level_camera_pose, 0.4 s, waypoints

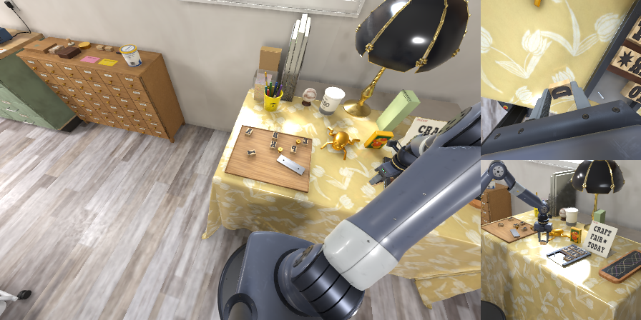R 567 667 348, -1 100 1, 95 0 30, 41. Base. Camera 751, 0 83 56, 100 0 0
R642667337499600501595500530041 B500500500

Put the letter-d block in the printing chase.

R670667334500600501560499580034
